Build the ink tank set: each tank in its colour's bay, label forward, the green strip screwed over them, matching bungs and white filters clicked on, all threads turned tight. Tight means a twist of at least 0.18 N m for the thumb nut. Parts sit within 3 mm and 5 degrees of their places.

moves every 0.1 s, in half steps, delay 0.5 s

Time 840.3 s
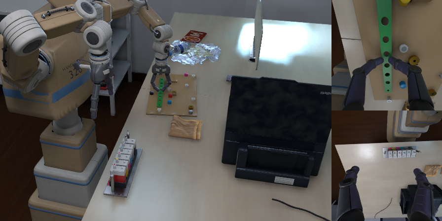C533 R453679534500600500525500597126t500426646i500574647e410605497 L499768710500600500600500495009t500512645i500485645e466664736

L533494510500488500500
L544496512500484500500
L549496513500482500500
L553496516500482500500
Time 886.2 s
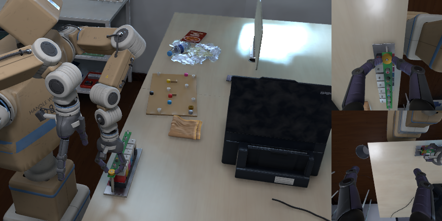C533 R442680464500600500525500597126t500426646i500574647e400606428 L457748529500600500404500526019t500519645i500483646e471641568

L497496502498496501500t500497499i500504499
Lt500501500i500499500
L499496503500488500500t500503500i500497500
L499492503500450500500t500503500
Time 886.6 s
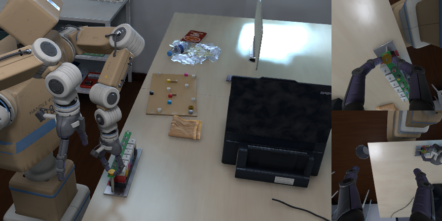C533 R442680464500600500525500597126t500426646i500574647e400606428 L457748529500600500417500556019t500519645i500483646e470640568

L499490503500408500500
L497492502500384500500i500498500
L498496501500382500500t500501500i500498500
L499498503500382500500
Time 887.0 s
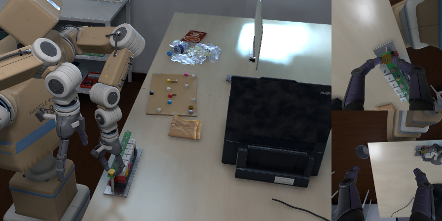C533 R442680464500600500525500597126t500426646i500574647e400606428 L457748529500600500416500554023t500520646i500481646e470640568

L499498503500380500500
L499498503500380500500t500501500i500499500
L498498501500378500500
L497498502500382500500
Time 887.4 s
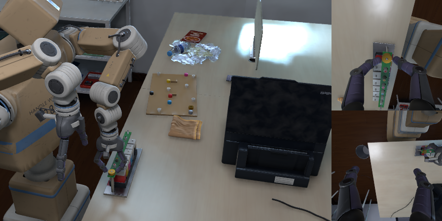C533 R442680464500600500525500597126t500426646i500574647e400606428 L457747529500600500400500491027t500522646i500479646e472643570

L498498504502382499500
L499498503502382499500e503516501
L498498501500384500500e499496498
L498496501500382500500
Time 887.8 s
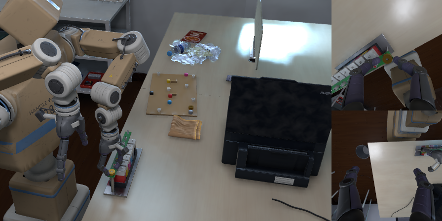C533 R442680464500600500525500597126t500426646i500574647e400606428 L457747529500600500444499417029t500523646i500477646e475649572

L498496504500382500500e501496502
L498498504500380500500
L499498503500380500500e501502502
L499498503500380500500e500498500
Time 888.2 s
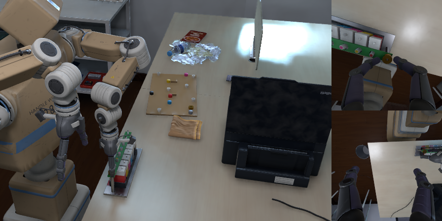C533 R442680464500600500525500597126t500426646i500574647e400606428 L457747529500600500527500404030t500524646i500477646e476653573

L498498501500380500500e499496498
L497498502500380500500e499500498
L498498504500380500500e501506502
L499496503500380500500e500496500
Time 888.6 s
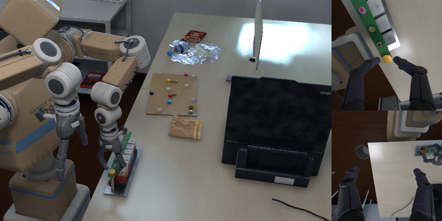C533 R442680464500600500525500597126t500426646i500574647e400606428 L457746529500600500591500458030t500524646i500477646e476653573

L498498501500380500500
L498498501500382500500e499498498
L499498503500380500500
L499496503500382500500e501500502
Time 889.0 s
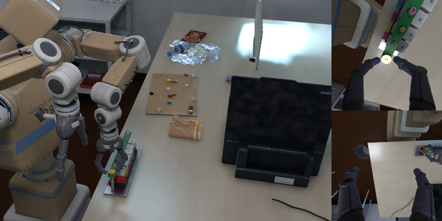C533 R442680464500600500525500597126t500426646i500574647e400606428 L457746529500600500590500543030t500524646i500477646e476653573

L499498503500382500500e500498500
L498502501500382500500
L497506502499390498500
L498506504499426498500
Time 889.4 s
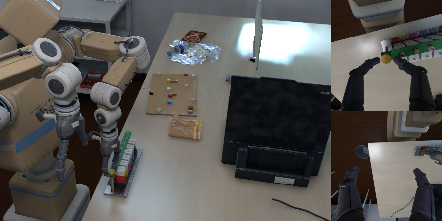C533 R442680464500600500525500597126t500426646i500574647e400606428 L457747529500600500525500597030t500524646i500477646e476653573

hold
hold
hold
hold
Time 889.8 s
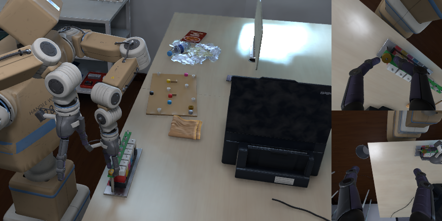C533 R442680464500600500525500597126t500426646i500574647e400606428 L457747529500600500443500582030t500524646i500477646e476654573

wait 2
Lt500496500i500504500
L498496501500502500500
L498496501500504500500t500496500
Lt500496500i500504500
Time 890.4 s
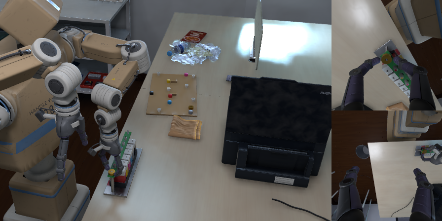C533 R442680464500600500525500597126t500426646i500574647e400606428 L457748529500600500427500568030t500524646i500477646e477657573

L499498503498502501500t500496500i500504500
L499498503498512501500t500499499i500503499
L497498502500550500500t500494498i500510497e497484495
L497498502500592500500t500489495i500517493
L499498503500614500500t500488496i500518493
L499498503500618500500t500488496i500519493
